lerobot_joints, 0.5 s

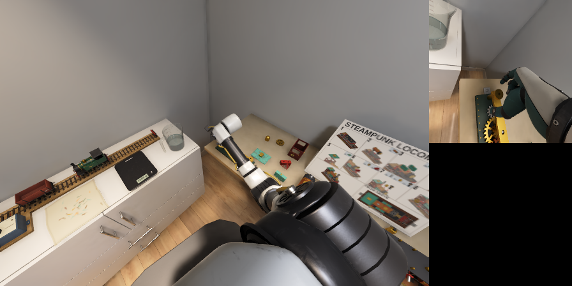R joints 15 24 94 7 -74 26, 512 -412 70, 1 0 -100, 91 -42 1, 42, tips 14 8 125, 16 88 125, 6 43 69, -10 41 61, -22 41 54. Torso joints 435. Base. Head -34 48. Camera 57 -49 677, 55 -38 -75, -57 -82 0
{"j1.pos": 14.7, "j2.pos": 23.6, "j3.pos": 93.7, "j4.pos": 7.3, "j5.pos": -74.1, "j6.pos": 26.1, "grip.pos": 44, "thumb_x.pos": 13.6, "thumb_y.pos": 8.1, "thumb_z.pos": 124.6, "index_x.pos": 15.8, "index_y.pos": 87.5, "index_z.pos": 125.3, "middle_x.pos": 6.3, "middle_y.pos": 43.1, "middle_z.pos": 69.0, "ring_x.pos": -10.2, "ring_y.pos": 41.3, "ring_z.pos": 60.5, "little_x.pos": -22.2, "little_y.pos": 40.6, "little_z.pos": 53.6, "t1.pos": 435.4, "forward.pos": 0.0, "left.pos": 0.0, "turn_left.pos": 0.0, "pan.pos": -34.4, "tilt.pos": 48.0}

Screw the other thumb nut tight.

{"j1.pos": 15.0, "j2.pos": 23.7, "j3.pos": 94.1, "j4.pos": 7.5, "j5.pos": -74.8, "j6.pos": 26.2, "grip.pos": 57, "thumb_x.pos": 14.5, "thumb_y.pos": -0.5, "thumb_z.pos": 124.4, "index_x.pos": 15.1, "index_y.pos": 94.6, "index_z.pos": 125.7, "middle_x.pos": 6.3, "middle_y.pos": 43.1, "middle_z.pos": 74.0, "ring_x.pos": -10.2, "ring_y.pos": 40.2, "ring_z.pos": 65.8, "little_x.pos": -21.8, "little_y.pos": 40.0, "little_z.pos": 58.3, "t1.pos": 435.4, "forward.pos": -0.1, "left.pos": -0.1, "turn_left.pos": 0.0, "pan.pos": -34.4, "tilt.pos": 47.9}
